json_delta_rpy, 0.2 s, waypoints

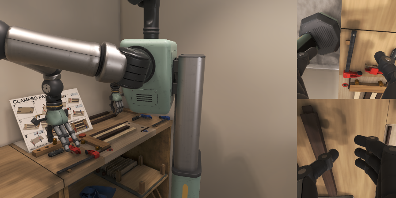R 436 -595 929, 1 -3 -100, -91 41 -2, 27, tips 0 -23 145, 23 22 147, 0 22 146, -23 22 146. L 407 150 1023, 0 1 -100, 91 -41 0, 99, tips 0 59 145, 23 -102 129, 0 -58 146, -23 -102 129. Base. Camera -119 852 1413, 20 -95 -24, -98 -21 1

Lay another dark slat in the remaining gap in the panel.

{"right": {"position": {"x": 41.5, "y": -25.9, "z": -10.4}, "rotation": {"roll": 1.0, "pitch": 0.3, "yaw": 0.4}, "grip": 0.26, "thumb": {"thumb_x": 0.0, "thumb_y": -3.3, "thumb_z": -0.1}, "index": {"index_x": 0.0, "index_y": 3.1, "index_z": 0.0}, "middle": {"middle_x": 0.0, "middle_y": 3.2, "middle_z": 0.0}, "ring": {"ring_x": 0.0, "ring_y": 3.1, "ring_z": 0.0}}, "left": {"position": {"x": 1.2, "y": -0.5, "z": -0.6}, "rotation": {"roll": 0.0, "pitch": 0.1, "yaw": 0.0}, "grip": 0.79, "thumb": {"thumb_x": 0.0, "thumb_y": 0.4, "thumb_z": -0.1}, "index": {"index_x": 0.0, "index_y": 0.2, "index_z": -0.3}, "middle": {"middle_x": 0.0, "middle_y": -0.1, "middle_z": -0.1}, "ring": {"ring_x": 0.0, "ring_y": 0.4, "ring_z": 0.1}}, "base": {"forward": 0.2, "left": -0.1, "turn_left": 0.0}}
